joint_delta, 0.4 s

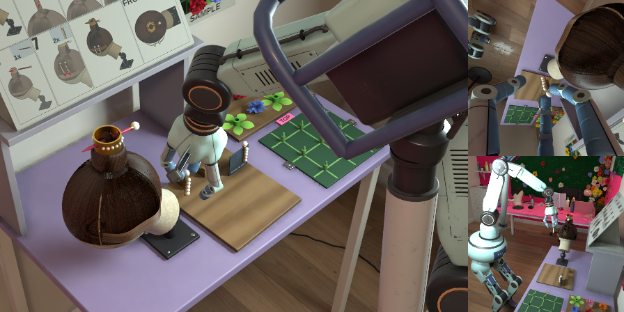R joints -31 4 110 -20 46 39, 407 199 287, 26 -2 -97, 96 7 26, 33, tips 0 -45 147, 13 8 148, -12 7 148. Torso joints 206. Base. Camera -351 687 1158, 58 -45 -68, -57 -82 5

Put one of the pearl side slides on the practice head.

R404561432473537603498t500500500i499499499m501500499 B500500500
